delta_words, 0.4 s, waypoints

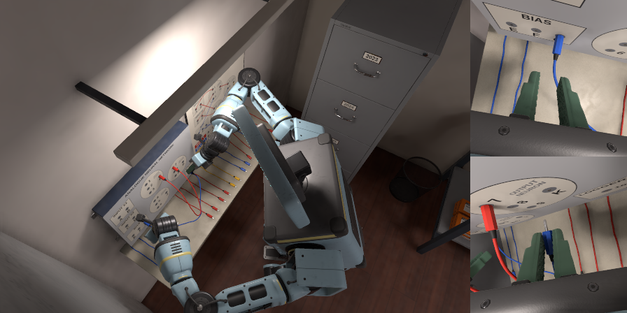R -185 1136 656, -61 78 -17, 46 52 72, 11. L -318 1193 410, -41 88 26, 54 0 84, 22. Base. Camera 1346, 1 84 54, 100 -1 0

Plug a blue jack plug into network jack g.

R left 33 down 17 near 22 ccw 1 close 11 L right 0
